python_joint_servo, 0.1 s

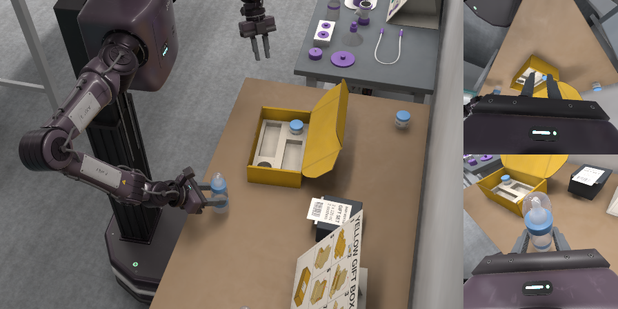R joints 62 103 -131 125 19 13 -132, 320 -278 106, 65 54 -53, 64 -77 -1, 48. L joints 91 96 -103 135 -55 3 69, 358 243 196, 24 -42 -88, 85 52 -2, 24. Torso joints 795. Base. Camera 662 -1289 1456, -18 64 -74, 98 21 -6
right.servo_j([1.082, 1.790, -2.281, 2.185, 0.334, 0.219, -2.312])
right.gripper.move(0.048)
left.servo_j([1.587, 1.679, -1.800, 2.362, -0.955, 0.047, 1.199])
left.gripper.move(0.024)
torso.move(0.795)
base.move(0.000, 0.000, 0.000)

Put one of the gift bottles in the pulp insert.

right.servo_j([1.052, 1.913, -2.091, 2.361, 0.158, 0.088, -2.130])
right.gripper.move(0.042)
left.servo_j([1.609, 1.680, -1.812, 2.363, -0.965, 0.051, 1.204])
torso.move(0.793)
